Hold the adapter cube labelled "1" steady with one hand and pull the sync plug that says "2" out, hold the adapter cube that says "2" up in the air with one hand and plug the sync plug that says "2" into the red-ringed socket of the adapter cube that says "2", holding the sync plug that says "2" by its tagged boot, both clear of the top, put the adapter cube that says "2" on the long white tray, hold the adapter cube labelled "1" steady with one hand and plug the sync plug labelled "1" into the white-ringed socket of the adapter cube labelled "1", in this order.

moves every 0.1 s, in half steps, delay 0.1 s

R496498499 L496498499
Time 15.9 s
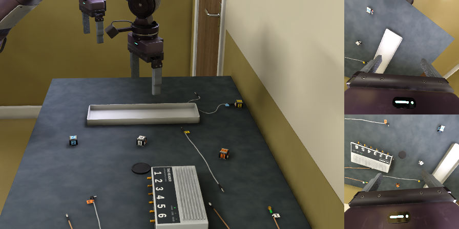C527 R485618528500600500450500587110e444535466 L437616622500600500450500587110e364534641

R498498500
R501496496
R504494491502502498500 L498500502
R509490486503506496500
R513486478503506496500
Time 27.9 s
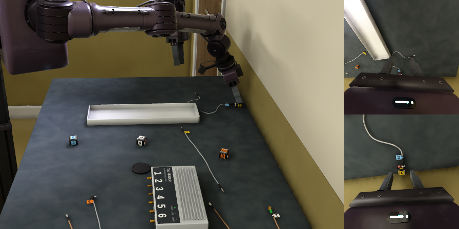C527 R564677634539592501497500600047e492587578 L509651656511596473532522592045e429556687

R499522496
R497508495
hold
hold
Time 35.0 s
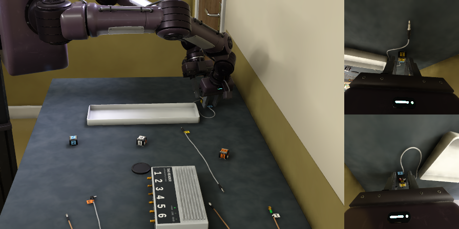C527 R537680630484590540407500463030e500580551 L533678640521581446593501537037e442588672

hold
hold
L494498501
hold
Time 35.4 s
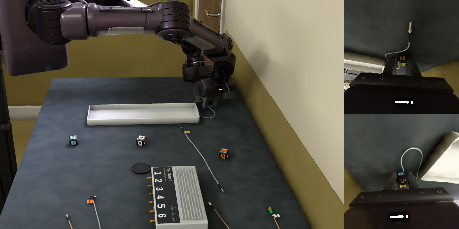C527 R537681630484590540407500463030e500580551 L533680639521581446593501537037e443590670

hold
hold
R496498499500498500470 L496498501500500500463
hold
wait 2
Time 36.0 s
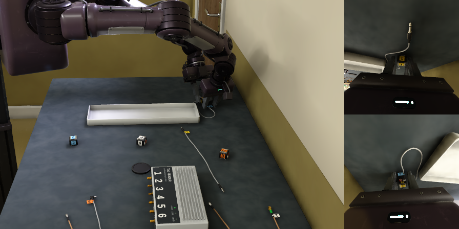C527 R537681630484590540407500462030e500581551 L533681639521582446593501537037e443591669

hold
hold
hold
hold
hold
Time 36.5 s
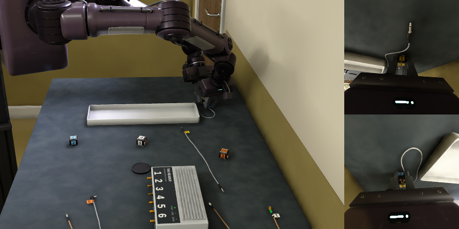C527 R537681630484590540407500462017e500580551 L533681639521582446593501537024e443591669

hold
R498498498
R499498494
R503500486
R504500480
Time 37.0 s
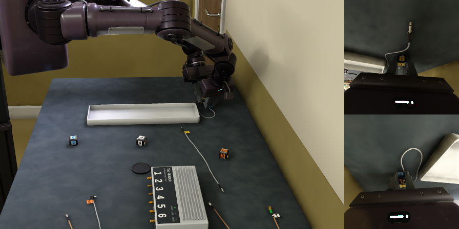C527 R537681630483590540408500462017e500580551 L533681639521581446593501537024e443591669

R507500477
R504498480
R503496486
R502498490
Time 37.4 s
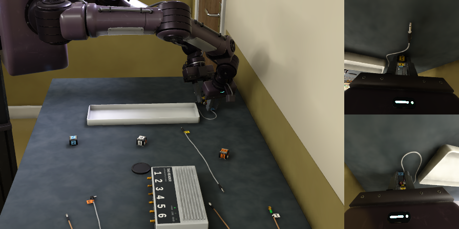C527 R539681626484590540407500462017e501580549 L533681639521582446593501537024e443591669

R499498496
hold
hold
hold
hold
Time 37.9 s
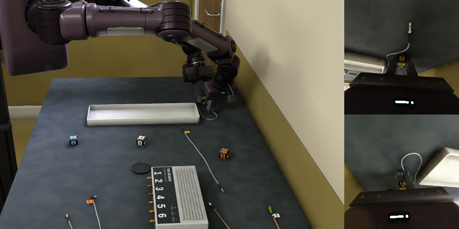C527 R539681625484590540407500462017e501580548 L533681639521582446593501537024e443591669

hold
R496496501
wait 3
L494496499500500500513
hold
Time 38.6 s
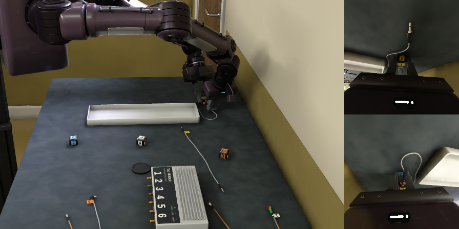C527 R539681625484590540407500462017e501580548 L533681639521582446593501537024e443591669

hold
hold
hold
hold
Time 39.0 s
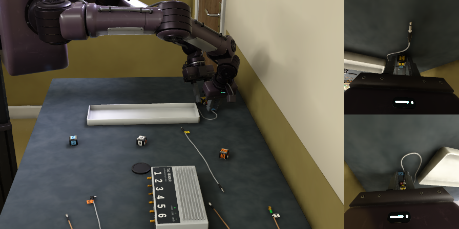C527 R539681625484590540407500462017e501580548 L533680639521582446593501537037e443590669

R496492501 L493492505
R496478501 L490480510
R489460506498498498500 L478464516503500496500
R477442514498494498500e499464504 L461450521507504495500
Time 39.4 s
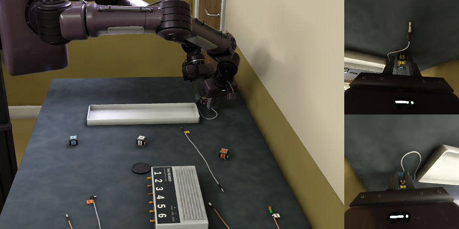C527 R539678625484590540407500462017e501579547 L532678640521582446593500537037e442589671

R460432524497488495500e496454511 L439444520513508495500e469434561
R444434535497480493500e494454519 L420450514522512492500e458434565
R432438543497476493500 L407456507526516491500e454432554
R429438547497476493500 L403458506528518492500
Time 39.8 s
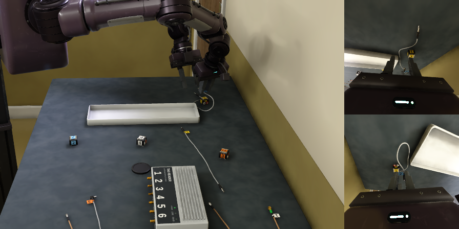C527 R529664631483592536412503452017e500569547 L518667644523587456595491530037e434573686

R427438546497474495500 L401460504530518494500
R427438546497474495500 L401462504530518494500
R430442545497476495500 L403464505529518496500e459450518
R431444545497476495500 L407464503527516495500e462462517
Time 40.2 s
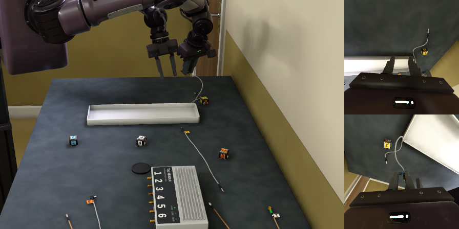C527 R514651642481593531423505436017e498560553 L497658645524593473597480514037e423557694

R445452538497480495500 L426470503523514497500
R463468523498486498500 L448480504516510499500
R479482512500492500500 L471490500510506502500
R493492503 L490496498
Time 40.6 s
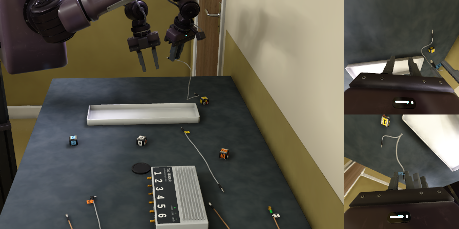C527 R504642649480594526433506426017e494553560 L483653646524596485597476502037e415550697

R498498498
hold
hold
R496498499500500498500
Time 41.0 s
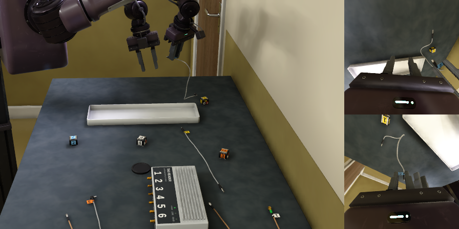C527 R503642649479594526433506426017e494553560 L483653646523596486597477501037e415549697

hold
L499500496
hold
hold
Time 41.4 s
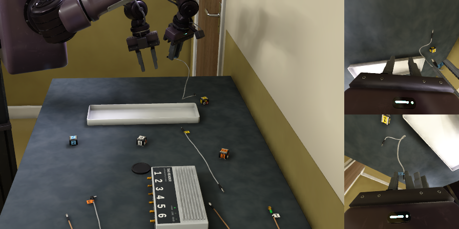C527 R503642649480594526433507426017e494552560 L483653646523596486597477501037e415549697

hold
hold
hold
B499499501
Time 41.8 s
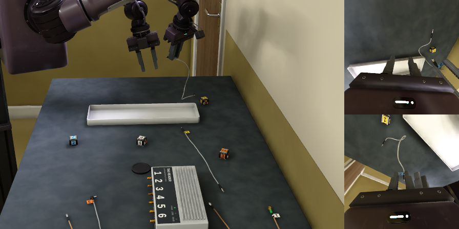C527 R503642649480594526433507426017e494552560 L483653645523596486597477501037e415549697

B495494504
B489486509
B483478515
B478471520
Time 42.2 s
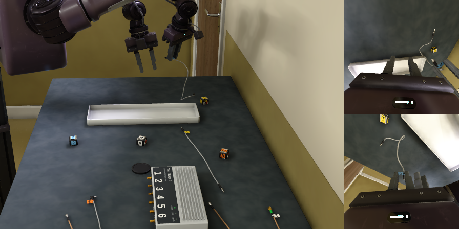C527 R501642648479594526435506425017e493552558 L481653643523596486597477503037e413549694

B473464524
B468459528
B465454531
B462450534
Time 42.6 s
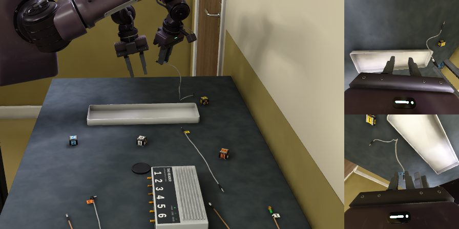C527 R493642635478594524441507420017e492552547 L473653629524596488597477511037e402549677

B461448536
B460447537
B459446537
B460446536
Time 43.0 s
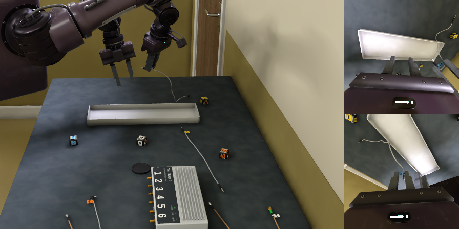C527 R482642618475594522450507414017e491552531 L463653610526596491595477521037e388549650

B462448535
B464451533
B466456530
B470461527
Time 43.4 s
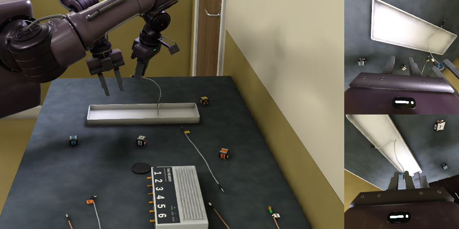C527 R475642600473594519459507409017e493552515 L456653590526596494592477531037e377549622

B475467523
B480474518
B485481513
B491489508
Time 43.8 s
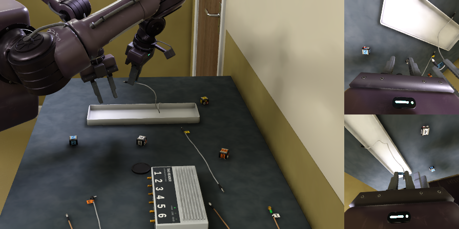C527 R471642589472594517465507407017e494553504 L453652578527596496590477537037e372549602

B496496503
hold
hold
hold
